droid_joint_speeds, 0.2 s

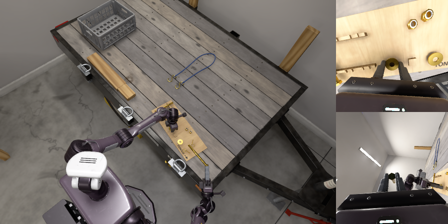R joints 12 53 -49 87 39 50 150, 546 -210 985, 58 67 46, 40 26 -88, 18. L joints 46 1 -5 40 -37 -84 15, 643 168 765, 0 0 -100, -42 -91 0, 37. Torso joints 720. Base. Camera 117 -278 2246, 35 33 -88, 73 -68 4

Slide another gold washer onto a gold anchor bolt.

[0.00, 0.00, 0.00, 0.00, 0.00, 0.00, 0.00, 1.00, -0.02, -0.01, 0.05, 0.08, -0.04, -0.08, 0.02, 0.71, 0.000, 0.000, 0.000, 0.00]
